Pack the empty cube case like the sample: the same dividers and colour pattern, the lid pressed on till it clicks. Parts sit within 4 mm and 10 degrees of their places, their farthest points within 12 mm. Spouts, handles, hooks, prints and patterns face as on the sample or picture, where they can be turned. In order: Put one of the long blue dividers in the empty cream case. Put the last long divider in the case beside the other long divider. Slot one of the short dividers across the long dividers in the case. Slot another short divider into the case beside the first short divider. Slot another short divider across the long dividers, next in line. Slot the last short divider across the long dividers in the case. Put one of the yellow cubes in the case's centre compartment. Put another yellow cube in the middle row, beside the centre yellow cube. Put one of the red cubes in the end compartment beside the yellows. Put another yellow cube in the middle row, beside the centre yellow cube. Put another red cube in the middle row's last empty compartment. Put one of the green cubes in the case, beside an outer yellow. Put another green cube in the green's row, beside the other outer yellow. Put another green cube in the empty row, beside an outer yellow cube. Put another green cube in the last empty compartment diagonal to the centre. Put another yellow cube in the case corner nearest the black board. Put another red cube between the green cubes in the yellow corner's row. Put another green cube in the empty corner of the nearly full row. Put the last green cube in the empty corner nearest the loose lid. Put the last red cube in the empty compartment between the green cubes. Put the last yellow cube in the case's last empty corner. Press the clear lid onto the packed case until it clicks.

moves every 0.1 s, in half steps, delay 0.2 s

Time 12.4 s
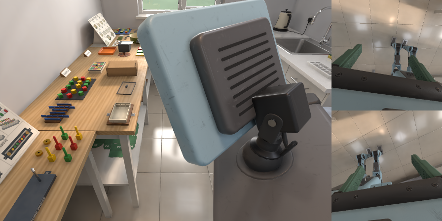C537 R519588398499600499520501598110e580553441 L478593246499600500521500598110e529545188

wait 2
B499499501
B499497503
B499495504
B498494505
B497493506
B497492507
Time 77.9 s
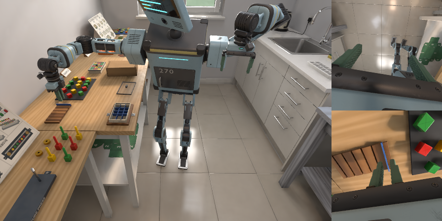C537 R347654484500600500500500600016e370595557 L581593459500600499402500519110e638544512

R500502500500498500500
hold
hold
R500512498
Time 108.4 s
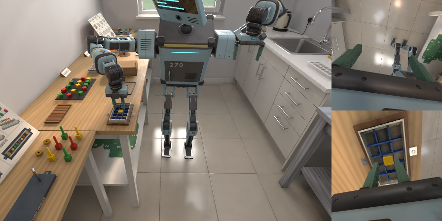C537 R435652467500600499600500499034e396587532 L607593496500600499400500506110e657544555

R434488583502504500500
R434496585502504500500
R432500585500504500500
R432500585500504500500
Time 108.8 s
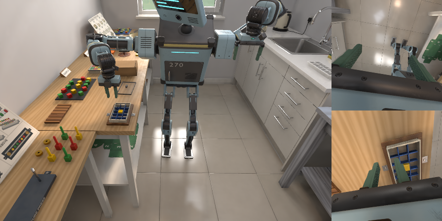C537 R422645483500600499600500496034e388590551 L607593496500600499400500506110e657544555

R432500585502504500500
R432500585502504500500e505552592
R434500585502504500500e512548589
R432500585502504500500e518546585
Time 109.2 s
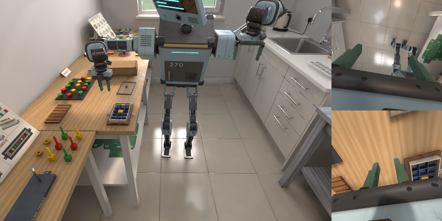C537 R407645501500600499600500493034e385602574 L607593496500600499400500506110e657544555

R432500583502504500500e522538581
R432502585502504500500e526522582
R434500583500504500500e528498582
R434500583500504500500e530482580
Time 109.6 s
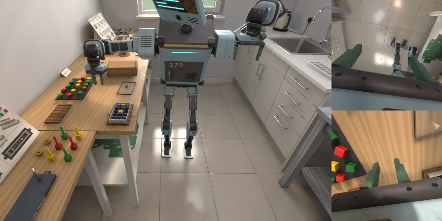C537 R393645520500600500599500490034e389612593 L607593496500600499400500506110e657545555

R434500585502504500500e529486566
R434500583500504500500e530498558
R434502583500504500500e530506550
R434504583500504500500e527508540
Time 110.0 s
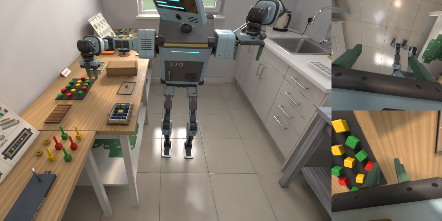C537 R378645538500600500599500487034e395610609 L607593496500600499400500506110e657544555

R436510581502504500500
R447522566500504502500
R461532549
R480530528
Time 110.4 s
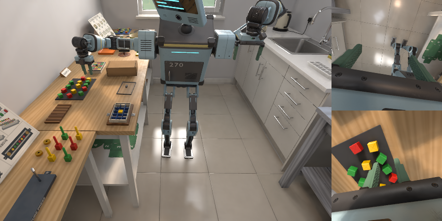C537 R363646556501600500599499484034e401612619 L607593496500600499400500506110e657544555

R493524509
R500514500502500500500
R500504498
hold
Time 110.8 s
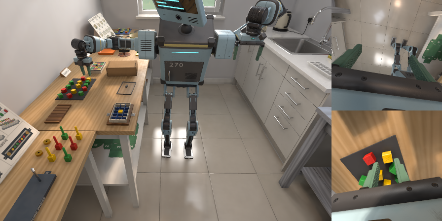C537 R358652563500600499599500483034e404613622 L607593496500600499400500506110e657544555

hold
R502510500500502500500
R504522502
R502528502500502500500
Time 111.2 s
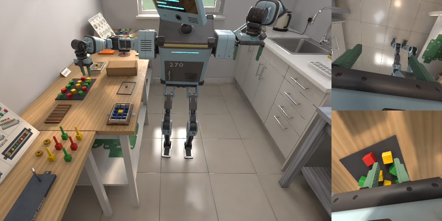C537 R358653563500600500598500483034e403613622 L607593496500600499400500506110e657544555

R502526502500502500497
R500518500
R500510500500500500497
R500506500
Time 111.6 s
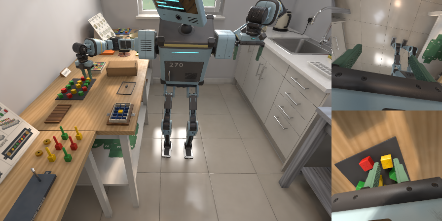C537 R358658563500600500598500481031e404614622 L607593496500600499400500506110e657544555

R500502500498500500497
hold
R500498500500500500497
hold
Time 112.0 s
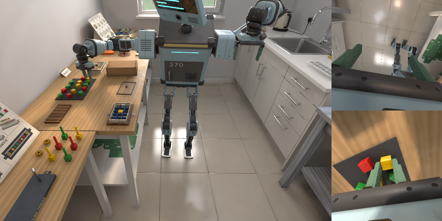C537 R358659563500600500598500481026e405615623 L607593496500600499400500506110e657544555

R500500500
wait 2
R500490500
R500478500
R502458496
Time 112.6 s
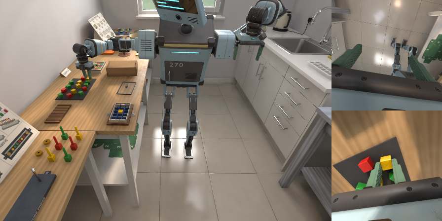C537 R358659563500600500598500481024e405615623 L607593496500600499400500506110e657544555

R509444489
R527448464502498502500
R546460437504496504500
R556476420504496504500
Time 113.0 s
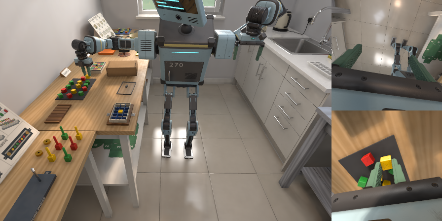C537 R359651562500600500598500481024e403613622 L607593496500600499400500506110e657544555

R560488415504496504500
R560496415504496504500
R560500417506496504500
R562500415504496506500
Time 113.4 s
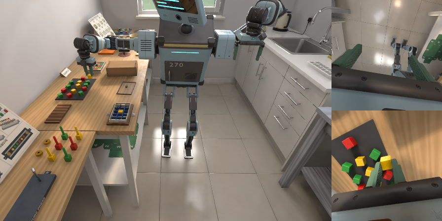C537 R371645546497600503599504484024e398610614 L607593496500600499400500506110e657544555

R562500415504496506500
R560500415504496504500
R560500415504496504500
R562500415504496504500
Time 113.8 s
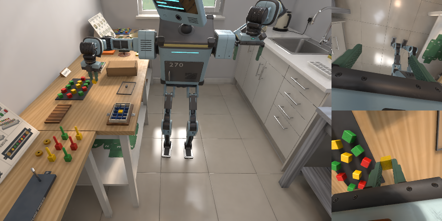C537 R384645528493600507599508487024e390607599 L607593496500600499400500506110e657544555

R562500415504496504500
R562500417504496504500
R562500417504496504500
R562500415504496504500
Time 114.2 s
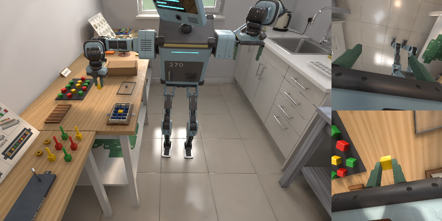C537 R398645510490599510599511491024e385601577 L607593496500600499400500506110e657544555

R562500415504496504500
R560498415504496504500
R562498417504496504500e537464395
R562500415504496504500e547454396
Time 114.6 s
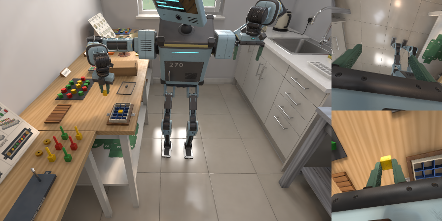C537 R411645492487598514599514494024e387594553 L607593496500600499400500506110e657544555

R560500415502496504500
R560502417502496504500
R561504421504496504500
R551512432504496504500
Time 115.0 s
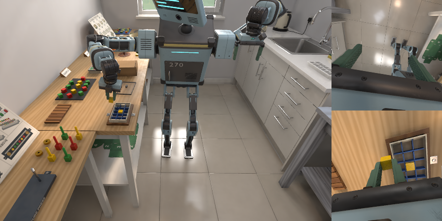C537 R425645473483597517598517498024e397586530 L607593496500600499400500506110e657544555

R538520447
R520524472500498500500
R505520492e505516490
R500512500500500500500
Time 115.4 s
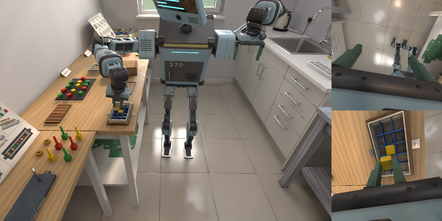C537 R436647458481596520598520500024e410584514 L607593496500600499400500506110e657544555

hold
hold
hold
R498508500
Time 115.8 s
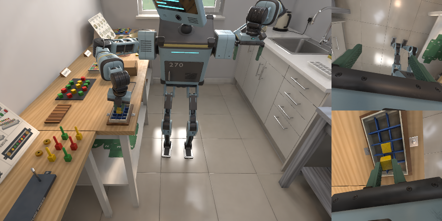C537 R437650457481596520598520501024e411586512 L607593496500600499400500506110e657544555

R498514498502500498500
R498518500
R500518500
R500516502
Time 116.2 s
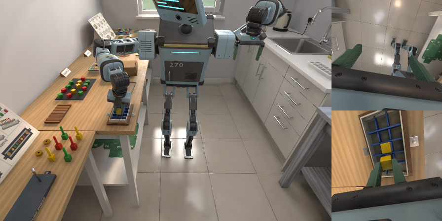C537 R437652457482596521598519501024e411587512 L607593496500600499400500506110e657544555

R500512502
R504508498
R506506494
R504508498491500493500
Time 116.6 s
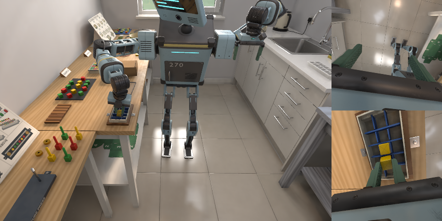C537 R437655457482596521598519501024e411588512 L607593496500600499400500506110e657544555

R498512502483500483500
R494516506476500478500
R492516507476500476500e454504553
R494512504483500483500e469500540
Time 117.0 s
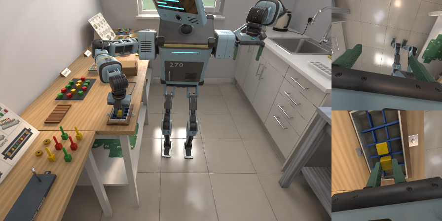C537 R437657457489599512599511500024e408589514 L607593496500600499400500506110e657544555

R498508502489500491500
R500506500
R500504500500500498500
hold
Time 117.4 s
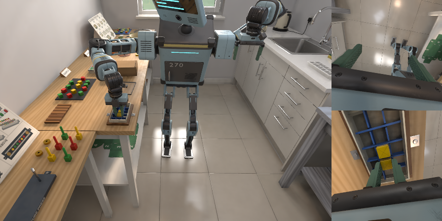C537 R436660458500600501600500499024e401590523 L607593496500600499400500506110e657545555

hold
R498502500500500500509
hold
R500502500
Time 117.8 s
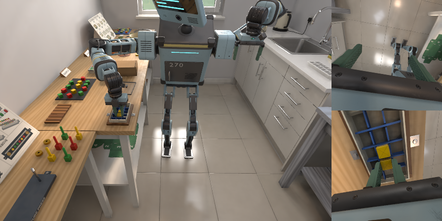C537 R436660458501600501600499499025e401590523 L607593496500600499400500506110e657545555

hold
R500494500
R500484500
R496466504
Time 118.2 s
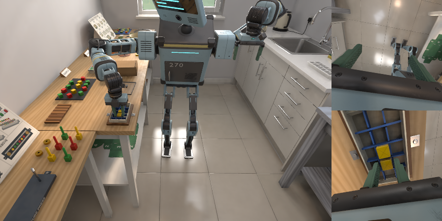C537 R436660458501600501600499499033e401590523 L607593496500600499400500506110e657545555

R491448513
R474440530
R454450555
R437466575502498500500
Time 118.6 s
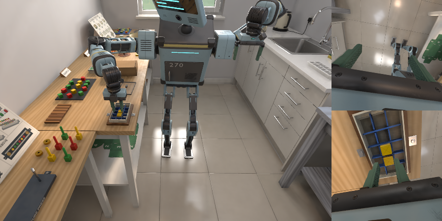C537 R435651460501600500600499499033e400587526 L607593496500600499400500506110e657545555

R432482583
R430494585
R430498585500498500500
R430500585
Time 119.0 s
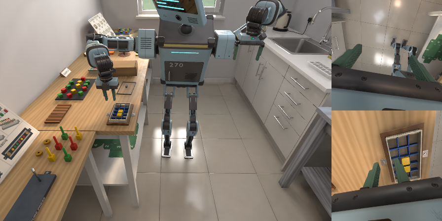C537 R421645476501600501600499500033e391588543 L607593496500600499400500506110e657545555

R430500587502498500500
R430500587502498500500
R430500585e499548592
R430500585e506542590
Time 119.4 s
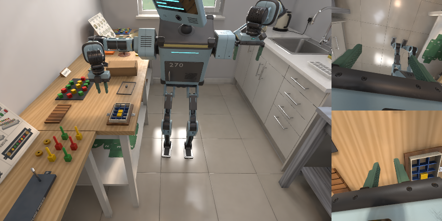C537 R406645495501600500600499502033e385597565 L607593496500600499400500506110e657545555

R430500585502498500500
R430500585
R432500585500498500500
R432502585e523516575
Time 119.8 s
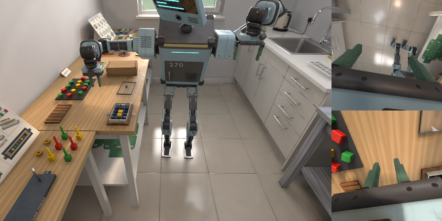C537 R390645513501600500600499503033e387607585 L607593496500600499400500506110e657544555

R432502583500498500500e523488573
R432498585e525492564
R430498585500498502500e526504556
R430502583e524490550
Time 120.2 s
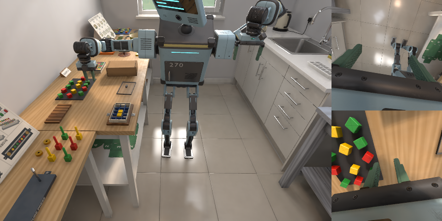C537 R375645532501600500600499504033e392611601 L607593496500600499400500506110e657545555

R430502585500498500500e523486546
R432502585e521494537
R432506585500498500500
R439516575
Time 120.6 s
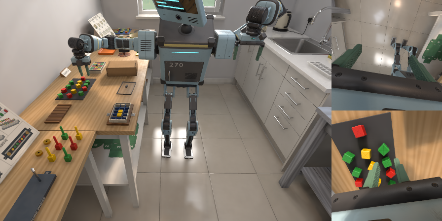C537 R360645551501600500600499505033e397609613 L607593496500600499400500506110e657544555

R450526560
R469532538
R487530519
R496520504500498502500
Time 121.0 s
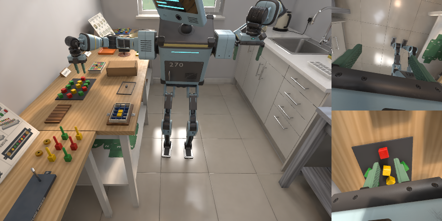C537 R347649565501600500600499506033e400610618 L607593496500600499400500506110e657544555

hold
hold
hold
R500510500500504500500
R500522500500506500500
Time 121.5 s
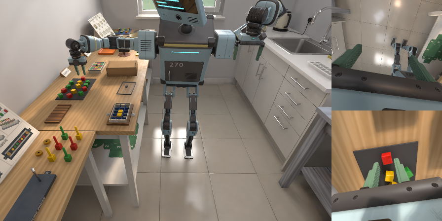C537 R346653567500600500600500507033e401611619 L607593496500600499400500506110e657544555

R500528500500506500500
R500526500500504500497
R500520500
R500510500500500500497
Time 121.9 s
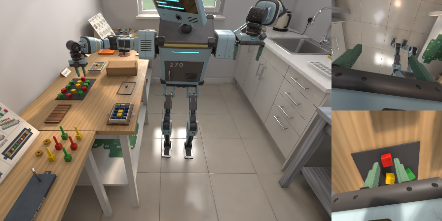C537 R346656567500600500600500504033e401612619 L607593496500600499400500506110e657544555

R500504500
R500502500500500500497
hold
R500500500500500500497
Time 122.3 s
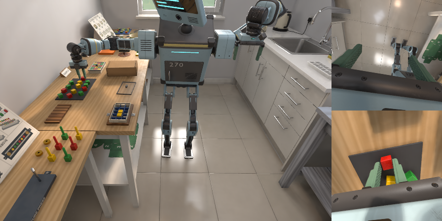C537 R346659567500600500600500503027e401612619 L607593496500600499400500506110e657544555

R500498500
R500490500
R502478500
R504458496
R509444489
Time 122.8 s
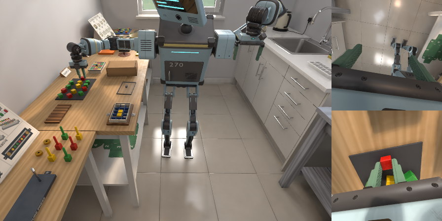C537 R346659567500600500600500503024e401612619 L607593496500600499400500506110e657544555

R527446464498500502500
R548460436496500504500
R558476420496500504500
R564490415496502502500
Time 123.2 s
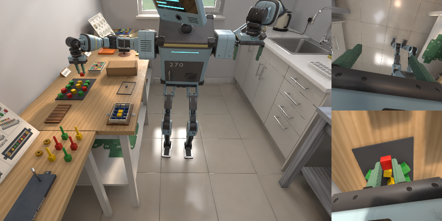C537 R349648563499600499600501503024e400610618 L607593496500600499400500506110e657544555

R564496415496502502500
R564498415496500504500
R564500417496500504500
R564502417494502504500
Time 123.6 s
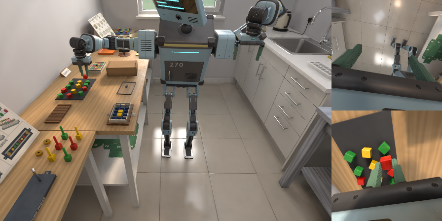C537 R363645545496600496600504502024e397610613 L607593496500600499400500506110e657544555

R564500415494502504500
R564500415496500504500
R564500415496500504500
R566500415494500504500
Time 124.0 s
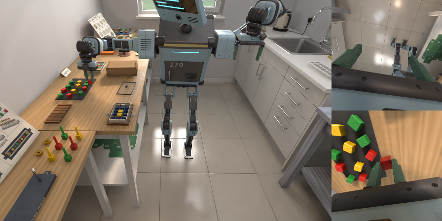C537 R377645527493599493600508501024e392609604 L607593496500600499400500506110e657544555

R566500415494500502500
R564500415496502502500
R564500415496502504500
R564500415494500504500
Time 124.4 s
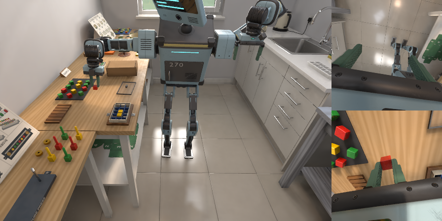C537 R392645509490599490599510501024e387605588 L607593496500600499400500506110e657544555

R566500415494500504500
R566498415494500504500
R566498417494500504500e513478401 Le500502500
R566500417494500504500
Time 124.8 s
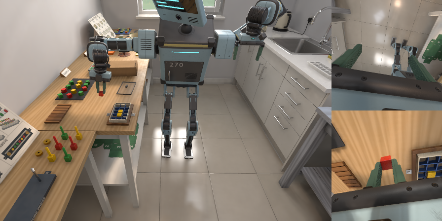C537 R406645490487598487599513499024e385598568 L607593496500600499400500506110e657544555

R564502417496500504500
R564498415494502504500
R564502415494502504500
R562506419494500504500
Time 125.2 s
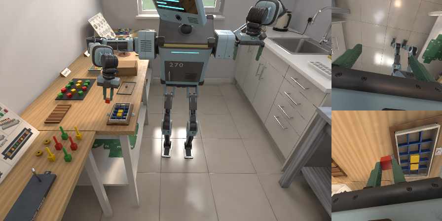C537 R421645472483597484599517499024e389593545 L607593496500600499400500506110e657544555

R553514434
R540520449496500502500
R522524470
R505520492e505494490
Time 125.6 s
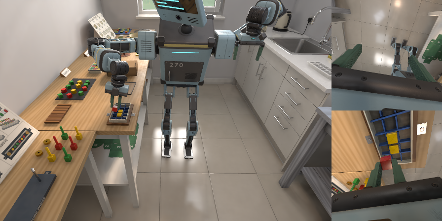C537 R434646455481596482598519498024e399589526 L607593496500600499400500506110e657544555

R500512500
R500502500
hold
hold
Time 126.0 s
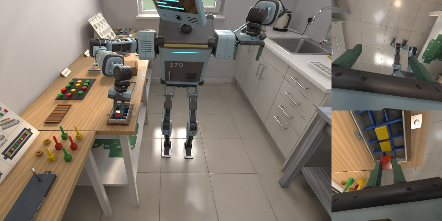C537 R437650451480596480598520497024e402589522 L607593496500600499400500506110e657544555

R500506500
R500512500502498498500
R500516500
R500516500
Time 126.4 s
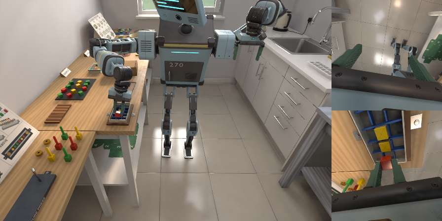C537 R437651451480596480598520497024e402589522 L607593496500600499400500506110e657544555

R500514498
R500510498
R502508502e504490496
R504506506502500500500e502486498
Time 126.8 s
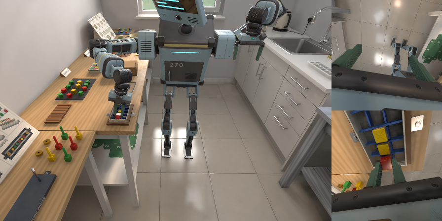C537 R437654451481596481598519498024e402590522 L607593496500600499400500506110e657544555

R504506502507500491500e504494496
R500512500517500483500
R496516496522502476500
R494518494524500476500
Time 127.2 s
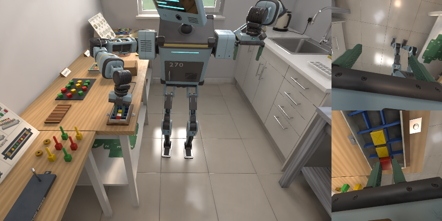C537 R437656451485598485599515499024e403588521 L607593496500600499400500506110e657544555

R496514494517500483500
R498508498509500489500
hold
R500502500
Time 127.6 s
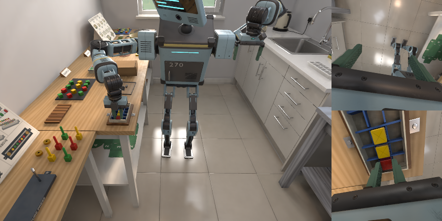C537 R436659450500600500600500499024e404591518 L607593496500600499400500506110e657544555

hold
hold
R500502500500500500510
hold
hold
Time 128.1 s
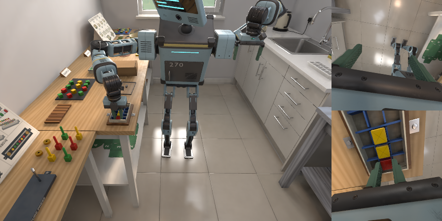C537 R436659450501600501600499500024e405591518 L607593496500600499400500506110e657544555

hold
R500494500
R500484500
R496468502
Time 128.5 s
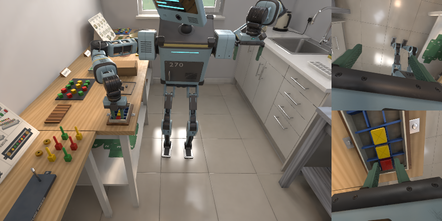C537 R436660450501600501600499500034e405591518 L607593496500600499400500506110e657544555

R491450509
R476444528500504500500
R456450551500506500500
R439464569500506500500
